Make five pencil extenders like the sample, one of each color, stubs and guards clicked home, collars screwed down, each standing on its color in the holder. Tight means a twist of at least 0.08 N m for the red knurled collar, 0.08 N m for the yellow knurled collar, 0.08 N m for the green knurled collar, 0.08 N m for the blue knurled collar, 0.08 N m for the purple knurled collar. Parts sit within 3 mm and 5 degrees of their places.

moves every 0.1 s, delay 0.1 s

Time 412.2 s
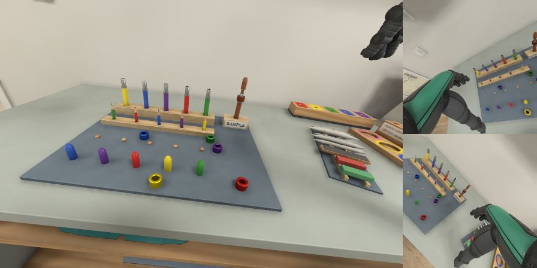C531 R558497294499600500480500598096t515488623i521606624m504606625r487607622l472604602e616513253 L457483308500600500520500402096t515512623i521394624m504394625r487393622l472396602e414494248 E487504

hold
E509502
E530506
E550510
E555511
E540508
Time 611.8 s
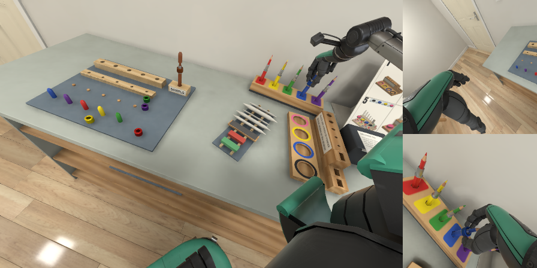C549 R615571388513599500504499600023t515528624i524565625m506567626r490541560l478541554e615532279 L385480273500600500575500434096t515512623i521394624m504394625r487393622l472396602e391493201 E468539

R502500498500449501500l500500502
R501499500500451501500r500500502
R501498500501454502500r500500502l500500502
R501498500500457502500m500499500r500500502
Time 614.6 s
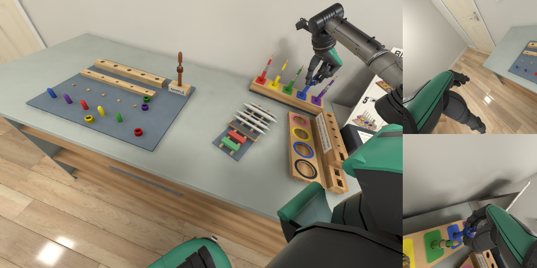C549 R616572389501599488599501511016t514531625i524562624m507562626r490541558l479540552e596531307 L385480273500600500575500434096t515512623i521394624m504394625r487393622l472396602e391493201 E468539

hold
hold
hold
Rr500501499l500501499
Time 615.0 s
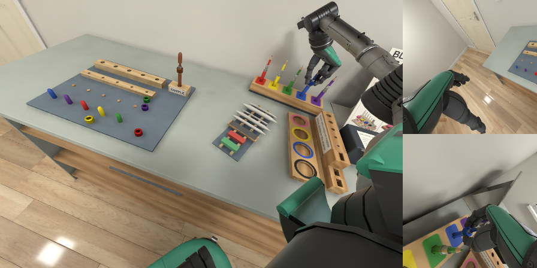C549 R615572389501599488600500506016t514532624i524563625m506562625r490542556l478541552e595532308 L384480273500600500575500434096t515512623i521394624m504394625r487393622l472396602e391493201 E468539

Rt501505499i500499500m500497499r500501500
R500499500500495500500t500499500i500501500m500501500r500499500l500500501
R500500500500475500500r500499500l500499501
R500500499500454500500t500498500i500502500m500502500
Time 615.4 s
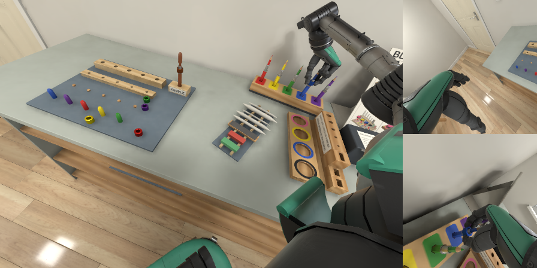C549 R615572389502599488599500513018t514531625i524564625m506563626r490542556l478542551e599532304 L384480273500600500575499434096t515512623i521394624m504394625r487393622l472396602e391493201 E468539

R499500497500444500500t500498500i500502500m500502500
R499500497500442500500m500502500
R499500497500441501500t500498500i500499500r500500501l501500501
R499499498500442501500i500499500r500500503l501499504e519502464
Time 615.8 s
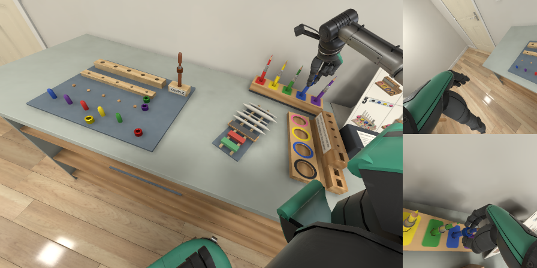C549 R615572389511599493560499580022t514529625i524565625m506565625r490541556l478541552e612531286 L384480273500600500575500434096t515512623i521394624m504394625r487393622l472396602e391493202 E468539

R500499498501446501500i499500500r500499503l501499503
R501500499501449501500i500501500r500499507l501498504
R502500498500451501500t501500500r500499505l501498503
R502499499500451501500r500500504
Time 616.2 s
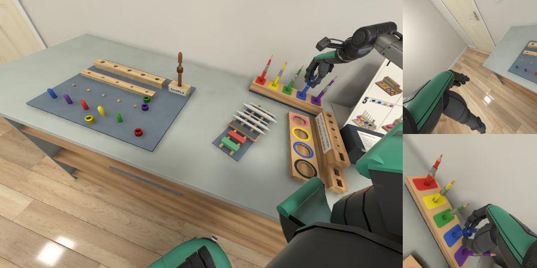C549 R615572388513599503488499599023t514528625i524565625m506566625r490540562l479539556e615532279 L384480273500600500575500434096t515512623i521394624m504394625r487393622l472396602e391493201 E468539

R501499499501452501500r500500502l500500502
R501499500501454501500r500500502
R501499500500457501500r500500502
R501499500500466501500l500500501
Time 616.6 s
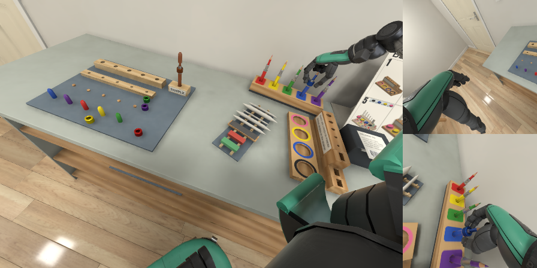C549 R616572388509599511428498570023t515528625i524566625m506566625r490540565l479539558e610532290 L385480273500600500575500434096t515512623i521394624m504394625r487393622l472396602e391493201 E468539

R500499500500482500500
hold
hold
hold
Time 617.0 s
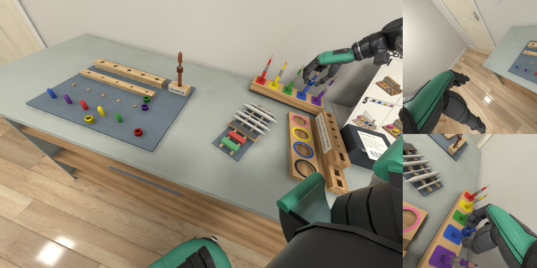C549 R616572388506599513414498551023t515528625i524566625m506566625r490540566l478539559e606532295 L384480273500600500575500434096t515512623i521394624m504394625r487393622l472396602e391493201 E468539

hold
R499500500500501500500t500503500i500499500m500498500
R499500499500505500500t500506500i500496500m500495500
R499501499500521500500m500495500
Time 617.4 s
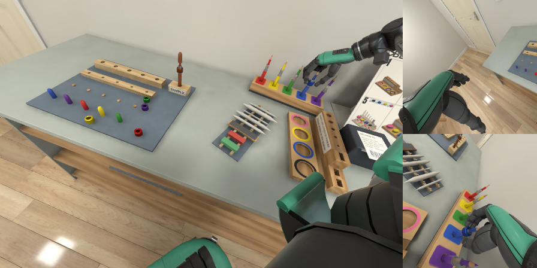C549 R616572388506599513415498552021t515529625i524565625m506565625r490540566l478539559e607532294 L384480273500600500575499434096t515512623i521394624m504394625r487393622l472396602e391493201 E468539

R499500500500538500500t500506500i500496500m500495500e523506464
R498500500500546500500t501504499i499500500m500499499
R498500501500548500500t502509497i499498499m500496498r500500498l501501499
R498500501501549500500t502513496i499496499m500494497r500500497l501501497e508499484
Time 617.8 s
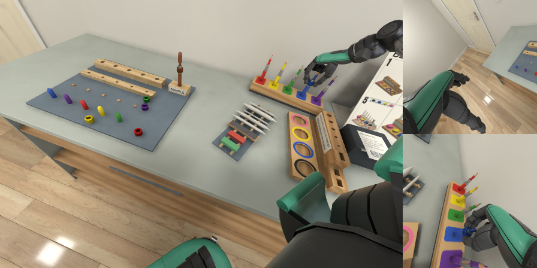C549 R615572388511599507453499588017t514531625i524563626m506563626r490540566l478539559e614533281 L385480273500600500575500434096t515512623i521394624m504394625r487393622l472396602e391493202 E468539

R498499502501550500500t502512496i499495498
R499499502501551500500r500500497
R499499502500554499500r500500497l500500498
R499499503500557499500l500500498
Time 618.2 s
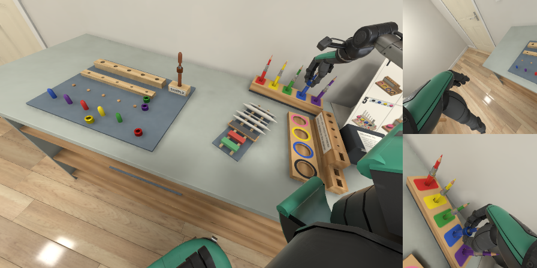C549 R615572388512599497523500597016t515533624i524563625m507563625r490540562l479540556e614532282 L385480273500600500575500434096t515512623i521394624m504394625r487393622l472396602e391493201 E468539

R500499503500558499500r500500497l500501498
R500498503500558499500
R501498502500559498500r500501497l500501498
R501498501499556498500e457500548
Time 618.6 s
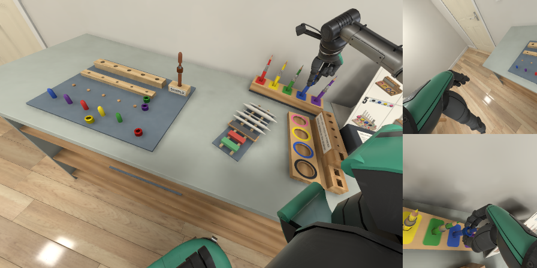C549 R615572389505599489588501548016t515532624i524563625m507562625r490540559l479540554e603532299 L385480273500600500575500434096t515512623i521394624m504394625r487393622l472396602e391493201 E468539

R499498500499538499500
Rr500501498l500501498
hold
hold
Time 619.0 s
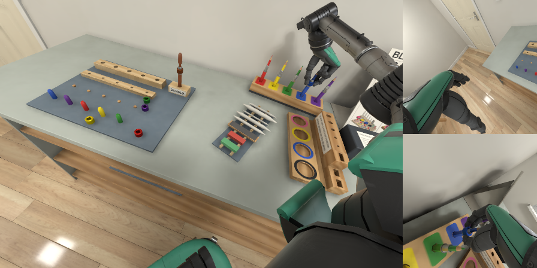C549 R615573389500599487600501506016t515532624i524563625m507562625r490541557l478541552e595532308 L384481273500600500575499434096t515512623i521394624m504394625r487393622l472396602e391494201 E468539

Rr499502499
Rt501509498i500496499m499495498r500501500
Rt500503499i500498500m500498499
R500499500500496500500t500499500i500501500m500501500r500499500
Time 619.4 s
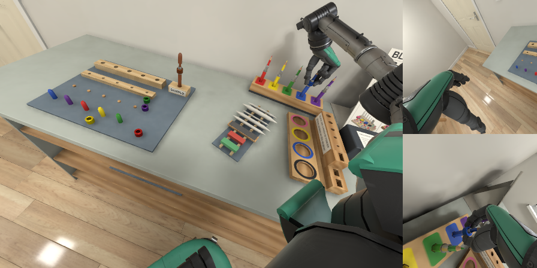C549 R615573389500599487600501506016t515532624i524563625m506562625r490543556l478542551e595532308 L384481273500600500575500434096t515512623i521394624m504394625r487393622l472396602e391494201 E468539

R500500500500477500500t500499500r500499500
R500500499500456500500t500498500i500502500m500502500
R500500497501445500500i500502500m500502500
R499499497501442501500e535499452
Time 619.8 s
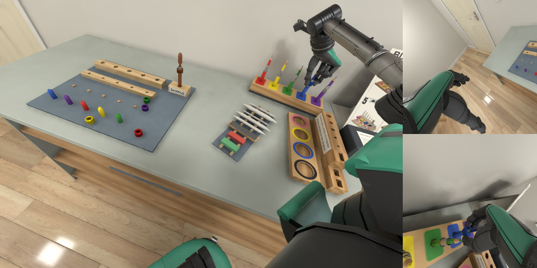C549 R615573389506599488588500547020t515530624i524565625m506564626r490541556l478542551e606532295 L384481273501600500575499434096t515512623i521394624m504394625r487393622l472396602e391494201 E468539

R499499497500441501500t500498500m500502500r500499502l500499502
R499500498500442501500i500499500m500501500r500499504l500499503e520504462
R500499498501445501500r500499507l501497504
R500500498501449501500l501499505
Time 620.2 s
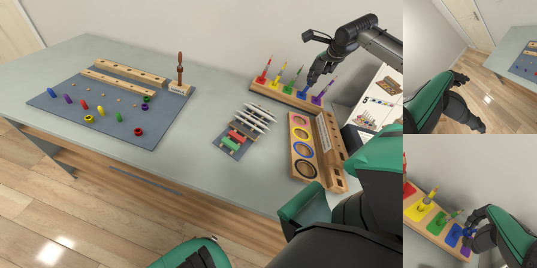C549 R615572388513599497525499597023t515528624i524566625m506566626r490540559l478541553e615532280 L385480273500600500575500434096t515512623i521394624m504394625r487393622l472396602e391493201 E468539

R502500498501451501500r500500504l500500503
R502499499500451501500i500501500l500500503
R502499499500452501500r500500502
R501499499500454501500r500500502l500500502
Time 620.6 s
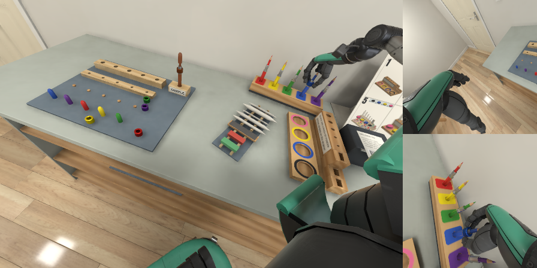C549 R615572388512599507455499590023t515528624i524566625m506566626r490540564l478540558e614533283 L384480273500600500575500434096t515512623i521394624m504394625r487393622l472396602e391493201 E468539

R501498500500456501500l500500502
R501498500500464501500
R500499500500481501500
R500500499500494500500
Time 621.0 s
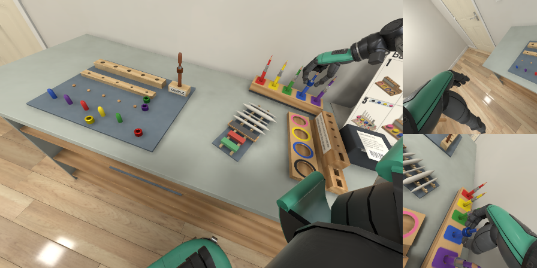C549 R616572388506599513415498552023t515528624i524566625m506566626r490540566l478539560e606532295 L384480273500600500575500434096t515512623i521394624m504394625r487393622l472396602e391493201 E468539

hold
hold
R501499500500502500500t500505500i500496500m500494500
R501500500500506500500
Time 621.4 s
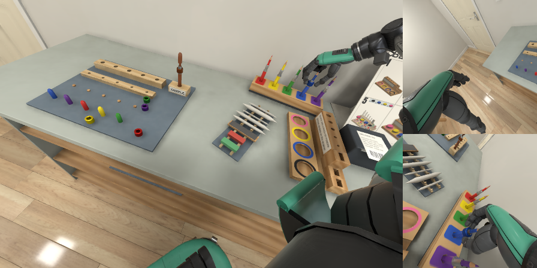C549 R615572388506599513414498551023t515528624i524566625m506566626r490540566l478539560e606532295 L384480273500600500575500434096t515512623i521394624m504394625r487393622l472396602e391493201 E468539

R500501500500520500500t500505500m500494500
R499501500500536500500t501500500i500496500m500499499
R499500500500545500500t501505499i500499500m500497499e520506464
R499500501500548500500t502509497i499498499m500495497r500500498l501500498
